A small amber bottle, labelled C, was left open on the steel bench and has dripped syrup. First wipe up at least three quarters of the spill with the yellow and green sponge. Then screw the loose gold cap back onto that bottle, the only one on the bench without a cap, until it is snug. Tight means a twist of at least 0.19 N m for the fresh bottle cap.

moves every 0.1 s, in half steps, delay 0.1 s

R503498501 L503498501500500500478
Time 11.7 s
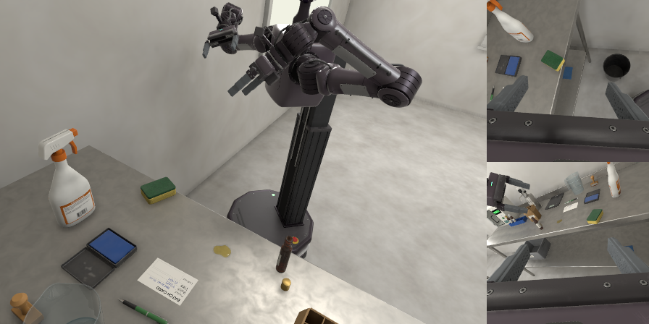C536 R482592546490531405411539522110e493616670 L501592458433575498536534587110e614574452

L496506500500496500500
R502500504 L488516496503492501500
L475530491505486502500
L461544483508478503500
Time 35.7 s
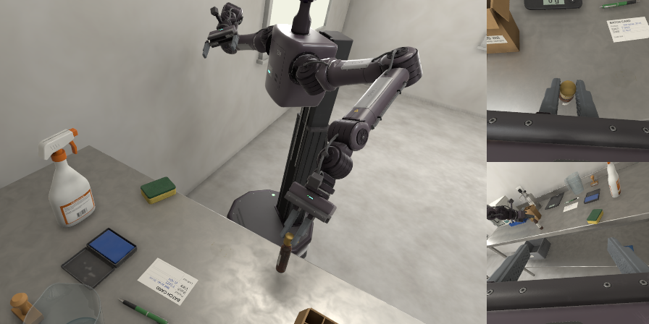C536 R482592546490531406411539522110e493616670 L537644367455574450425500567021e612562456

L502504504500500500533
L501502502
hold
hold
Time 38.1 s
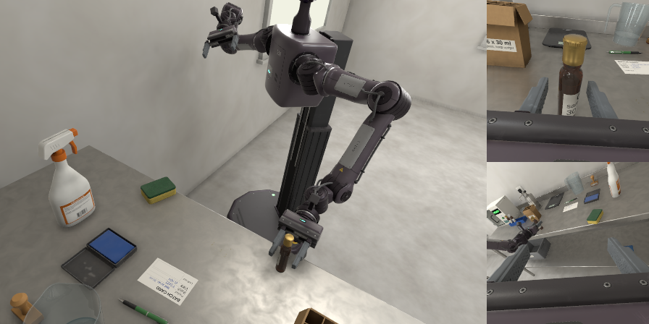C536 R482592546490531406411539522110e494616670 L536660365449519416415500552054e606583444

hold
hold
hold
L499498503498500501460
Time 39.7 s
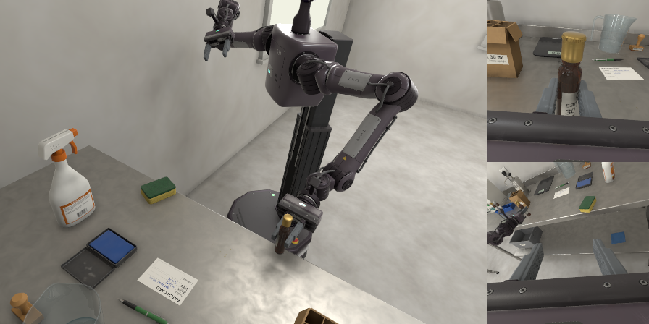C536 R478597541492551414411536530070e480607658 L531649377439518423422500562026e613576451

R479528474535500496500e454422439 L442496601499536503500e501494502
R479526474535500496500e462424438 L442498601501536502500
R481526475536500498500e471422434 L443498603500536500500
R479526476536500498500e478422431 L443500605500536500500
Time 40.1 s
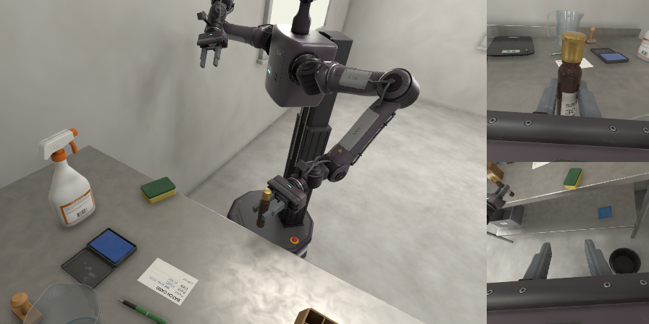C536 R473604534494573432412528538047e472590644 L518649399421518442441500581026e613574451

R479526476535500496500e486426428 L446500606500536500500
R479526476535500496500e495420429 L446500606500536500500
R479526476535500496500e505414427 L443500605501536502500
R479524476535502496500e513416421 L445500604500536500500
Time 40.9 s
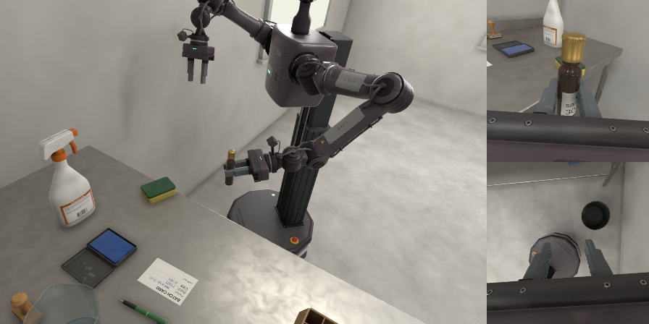C536 R463616522499598481413509549047e478555608 L493649445402518491491500600026e606577445

R481532480530500499500e554462389 L450500605500534500500
R483540485525500498500e550484400 L450498605500534500500
R491538493515500500500e532496435 L450498606500536500500
R498532501507498501500e515498472 L451498608500536500500
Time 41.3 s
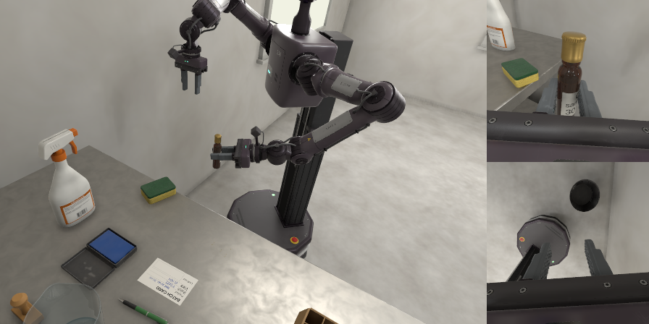C536 R460624518500600500413500550047e488550589 L482650467403518517518500598026e599583441

R500518506500480500500e508494493 L453498608500536500500
R502506506498458501500e507494495 L452498606500536500500
R503500503498434501500 L453498603500534500500
R504500500500418500500 L454498601500534500500
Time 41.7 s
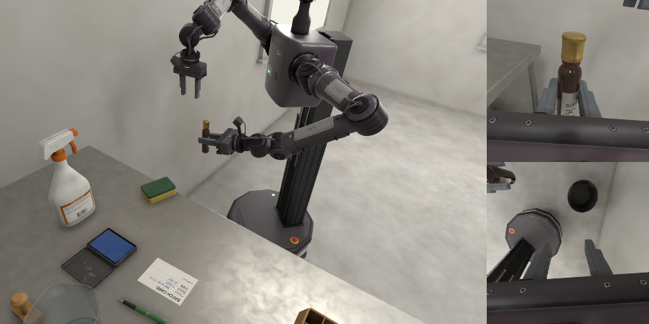C536 R459626518500600500402500522047e489548589 L471650490411518543543500590026e588592436

R503498501500412500500 L454500601500536500500
R503498501500410500500 L456500600500534500500
R502498504500410500500 L459498596500532500500
R502498506500410500500 L464496586498528501500
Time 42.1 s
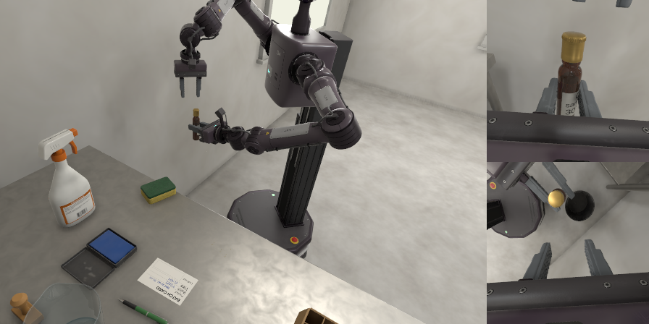C536 R459626518500600500411500455047e493544588 L460650512425517564565500576026e571603434

R502498506498410501500 L476498564498522501500
R503498503498412501500 L486498540500514500500
R505498502500428500500 L495498519
R503498501500446500500 L500498506
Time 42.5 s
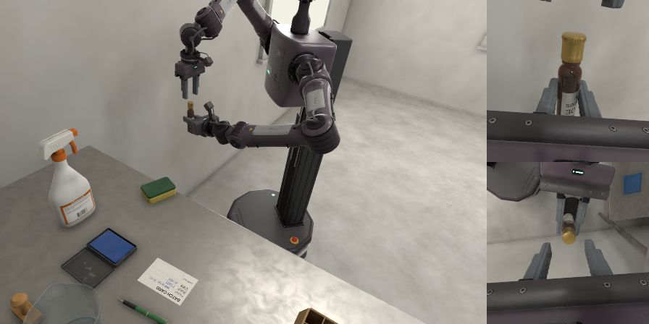C536 R459626518500600500455500411047e498540588 L456650522433517572574500568026e563607435

R503498501500470500500
hold
hold
hold
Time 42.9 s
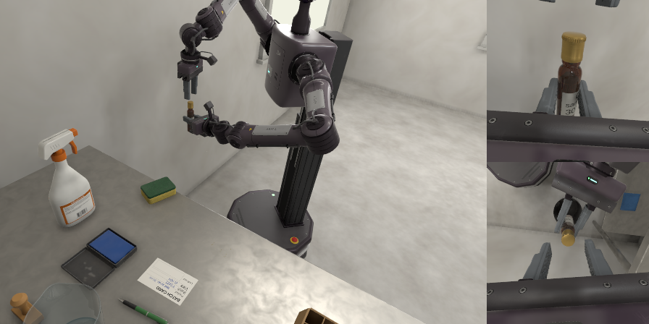C536 R460626518500600500467500406047e499539588 L456650521433517572573500568026e563607435

hold
R502498506
R503498507
hold
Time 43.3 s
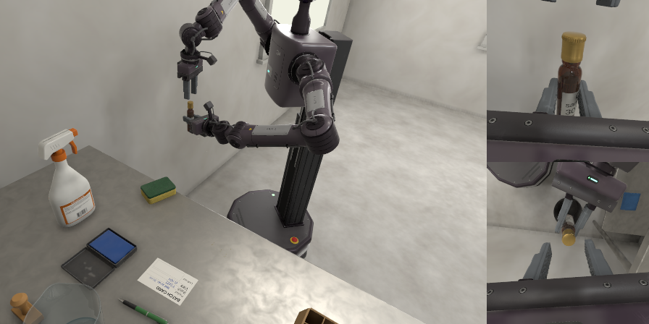C536 R460626519500600500467500406047e499539588 L456650521433517572573500568026e563607435

hold
hold
R502512499500500500492
R502526499
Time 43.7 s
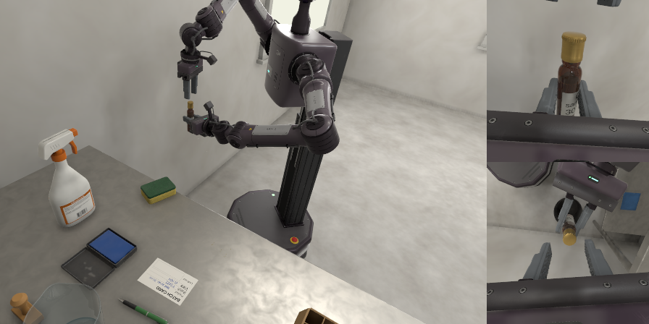C536 R460627518500600500467500406047e498540588 L456650522433517572573500568026e563607435

R502534499
R502538499
R503534501
R503524503
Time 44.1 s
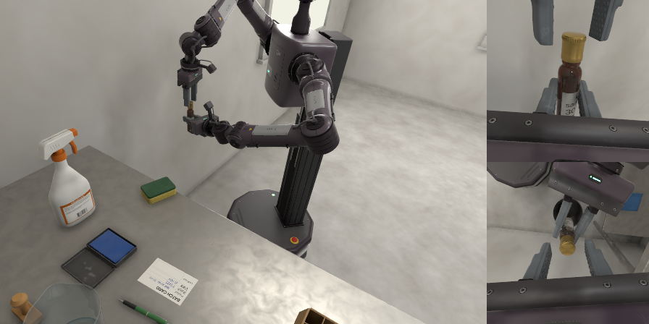C536 R459635518500600500467500406047e495543587 L456650521433517572573500568026e563607435

R502512504
hold
hold
R502498504500500500462
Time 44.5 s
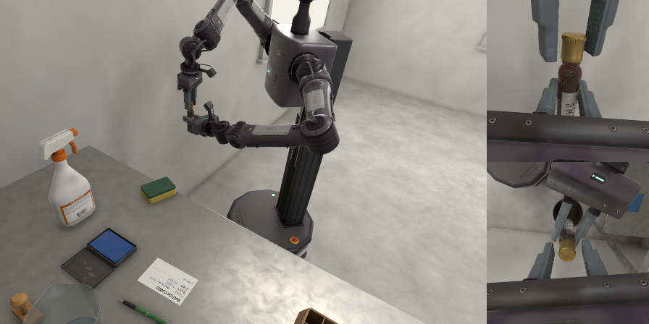C536 R459637518500600500467500406039e495544587 L456650522433517572573500568026e563607435

hold
hold
L502498504
R503498503498504501500
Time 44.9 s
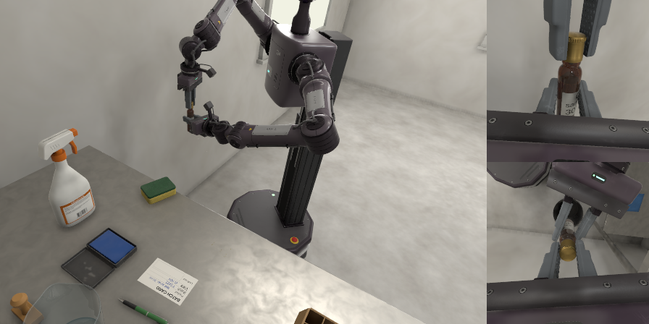C536 R459637518500600500467500406021e495544587 L456650521433517572573500568026e563607435

R503498503498524501500 L502498504500498500500
R503498501500550500500 L501498502500494500500
R503498501500576500500 L500498500500490500500
R503500501498596501500 L500500500500488500500
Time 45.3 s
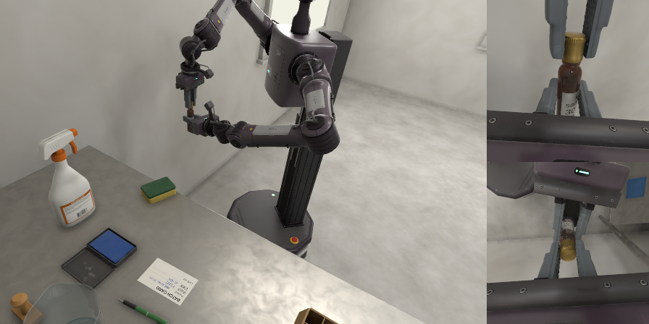C536 R459637518500600500436500423021e493546587 L456650521430517569570500571026e563607435

R502500504498604501500 L501500502498488501500
R502498504499606498500 L499498503500488500500e496498500
R502498504499606498500 L499498503500486500500
R503498501500604500500 L500498500500486500500
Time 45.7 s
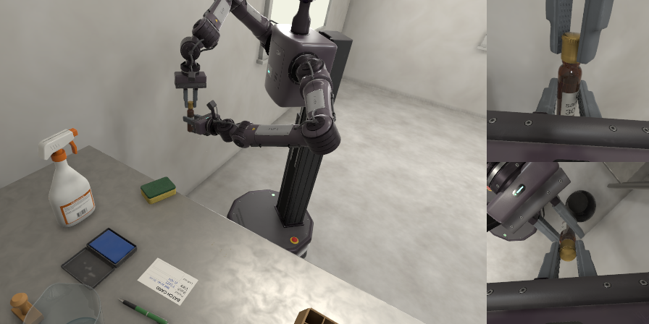C536 R459637518500600500400500493021e487551588 L456650521424517562563500578026e563607435

R503500501498604501500e488520498 L500500500500488500500
R503500503498606501500e496508500 L500500500500488500500
R503498503498606501500e498504496 L501498502500488500500
R503498503500604500500e498504496 L501498502500486500500
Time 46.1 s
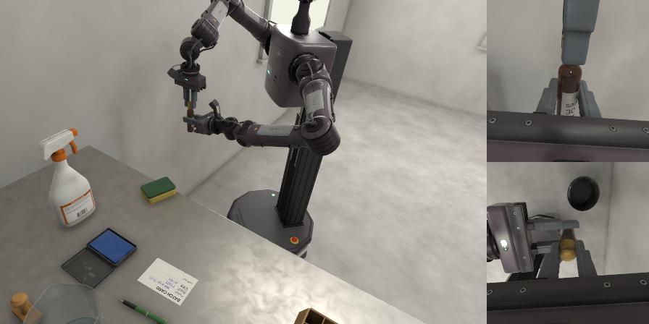C536 R459637518500600500426500567021e486553588 L456650521418517555555500583026e563608435

R503498503500606500500e500502496 L501498502500486500500
R501498502498606501500e501500497 L498498501500488500500
R501498502498606501500e499504498 L498498501500488500500
R503498503500606500500e501504497 L501500502500488500500
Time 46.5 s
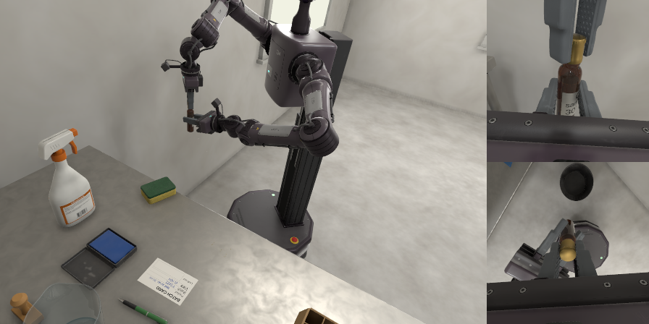C536 R459637518500600500497500600021e485553588 L455650520413517546547500588026e562610436

R503498503500606500500e502502495 L501500502500488500500
R503498501498606501500e501500497 L501498502500486500500
R503498503498606501500e499502498 L501498502500486500500
R503498503498606501500e498504496 L501500502500488500500
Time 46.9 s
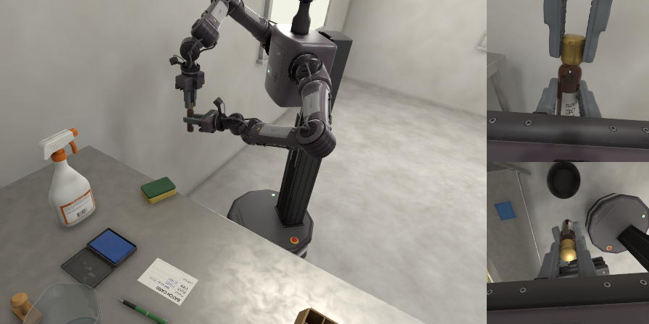C536 R459637518500600500570500571021e486553588 L455650520409517537538500593026e561613436

R501500502498606501500e500504496 L501500502499488498500
R501498502499606498500e500504496 L501500502499488498500
R503498501500606500500e500504496 L501498502500488500500
R503498503498606501500e498502496 L501500502500486500500
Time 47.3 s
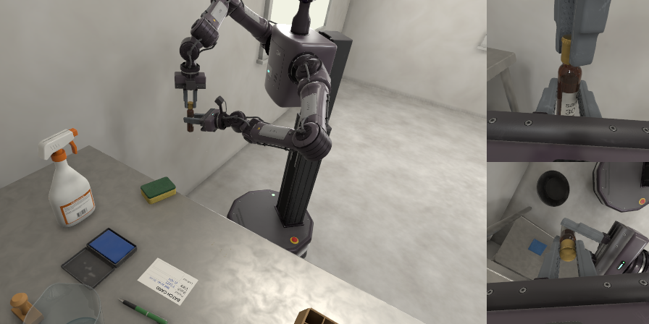C536 R459637518500600501600500498021e486553588 L455650519406517528529500596026e559616438

R503498503498606501500e499500498 L501498502500486500500
R502498504498606501500e497506497 L501498502497488499500
R501498502498604501500e497508497 L500498500498488501500
R501500502500602500500 L501500502500488500500
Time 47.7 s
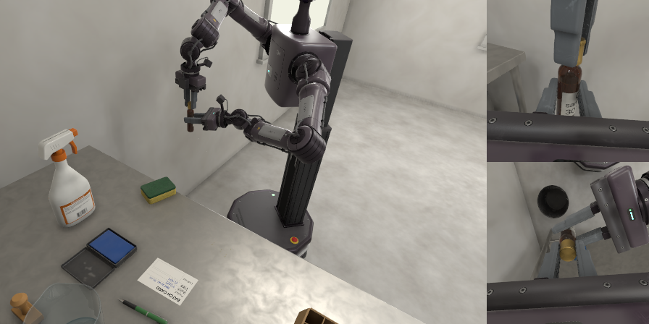C536 R459638518500600500568500427021e485554589 L455650519403517519519500598026e555621440

R503498501500586500500 L503500501500490500500
R503498501498564501500e493514499 L503500501500492500500
R502498504498538501500 L503500501497494499500
R502496504
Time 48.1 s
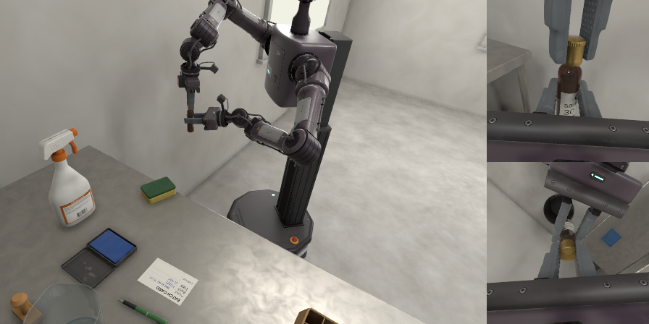C536 R460638518500600500526500404021e483557589 L455650518402518513514500599026e554624441

hold
hold
R501498502500502500523
hold
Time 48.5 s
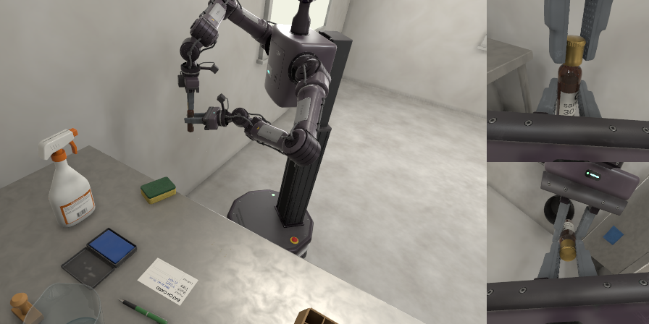C536 R460638518500600500526500403021e483557589 L455650518403518513514500599025e554624441

L502498504
hold
hold
hold
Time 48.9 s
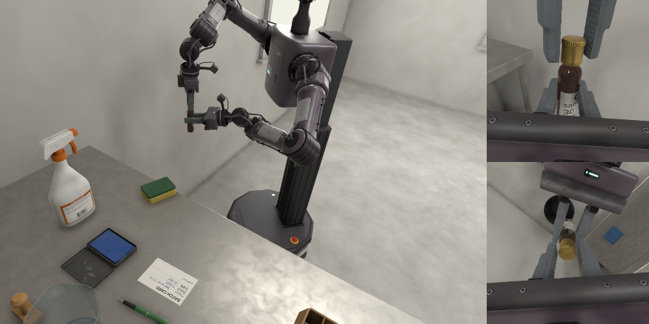C536 R459638518500600500525500403044e483557589 L455650519402518513513500599025e553624442

hold
hold
R503496503500498500500
R503482503500494500500e511486495
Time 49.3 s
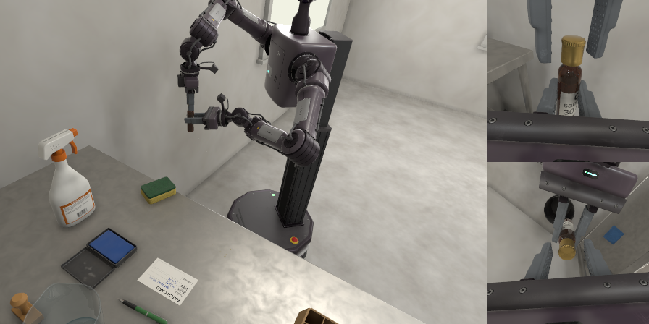C536 R459637518500600500526500403044e483556589 L455650519402518513513500599025e553624442

R502466504500488500500e522470495
R504444505498480501500e526462500
R506432509497476503500e525460509 L504498498
R507444512492476512500 L506498487
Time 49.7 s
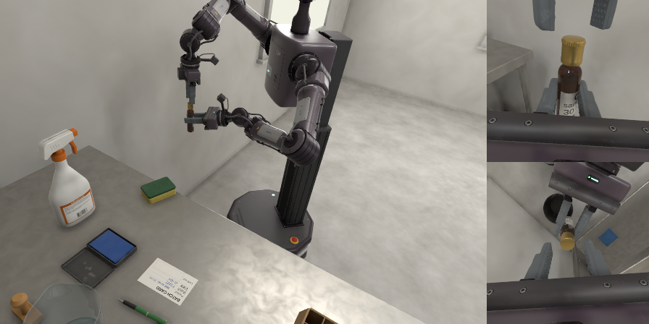C536 R460626518499600499538499408044e488548590 L455650518402518513513500599025e554624442

R511464517486478519500 L509498468
R515478520482480520500 L516498444501498502500
R515484522479482524500 L520498423
R517486521479482524500e483502576 L525498408
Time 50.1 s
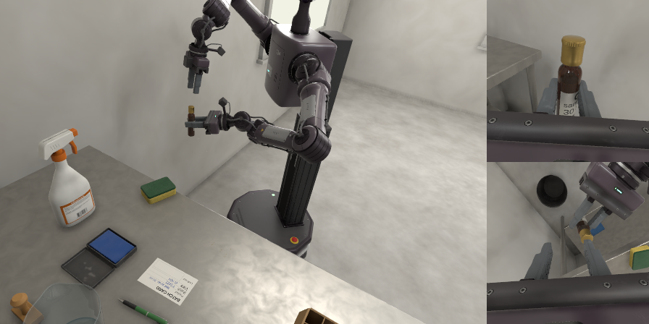C536 R462621522484598485553496415044e486544606 L458650506402517512512500599025e564615437

R518486518481482523500 L526496399
R516488519481484523500 L525498397500498500500
R516486519480484521500 L526498399
R516486519482484520500 L526498399500496500500
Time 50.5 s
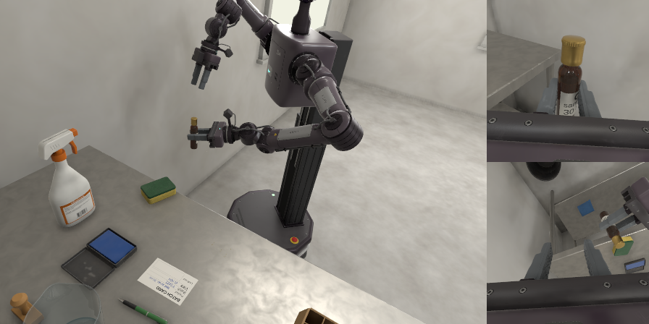C536 R466618525471590468565494424044e485544622 L463650483402517511511500599025e581599434

R514488518483486518500 L527498401
R510492513488490513500 L528500400498496501500
R508494510492494507500 L530498399498494501500
R504496505495498504500 L532496398500490500500e538472513
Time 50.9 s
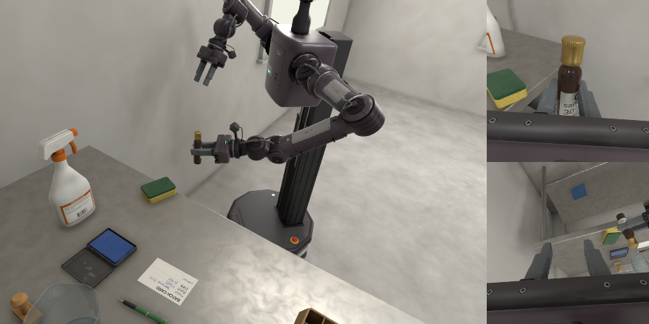C536 R468616528465583457571494430044e485545631 L469650460402517508508500600025e591588437

L537498401500488500500
L542496401500486500500
L544498402500484500500
L547498403498482501500
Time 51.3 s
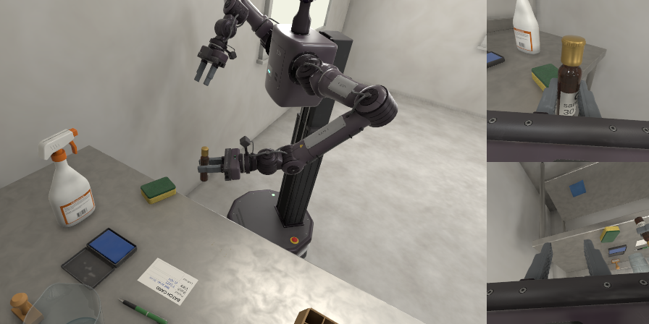C536 R468616528464583457571494430044e485546631 L478650438402517498498500600025e597583440

L552498405498478501500
L557498408500474500500
L560496409500472500500
L565496409500470500500e520494511
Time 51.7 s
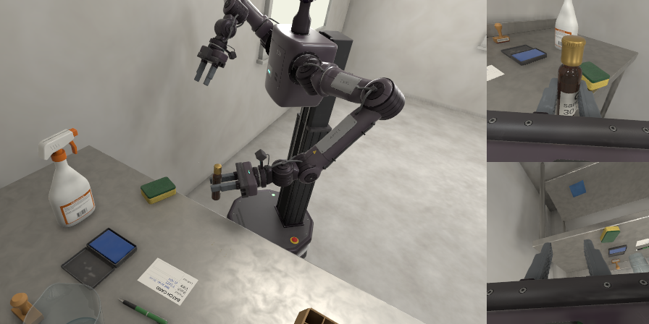C536 R468616528464583457571494430044e485546631 L490650416404517480479500598025e601578442

L568498412500466500500
L570496418498464501500
L569498426498464501500
L571498430500464500500
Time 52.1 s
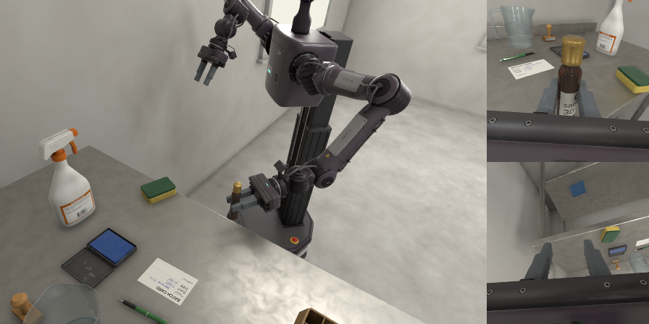C536 R468616528464583457571494430044e485546631 L505650397412517455455500589025e605576445

L570498433500464500500
L572498432500464500500
L571498435500464500500
L572496434498464501500e511502506
